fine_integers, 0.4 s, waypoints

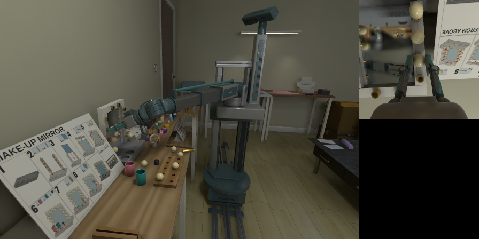R 816 -630 180, 2 -89 -46, 100 1 2, 26. Base. Camera 1605 -189 492, -94 -15 -29, -16 99 1
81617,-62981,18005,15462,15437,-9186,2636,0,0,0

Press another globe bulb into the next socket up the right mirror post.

81643,-62761,18055,15459,15434,-9183,3653,1,0,-4
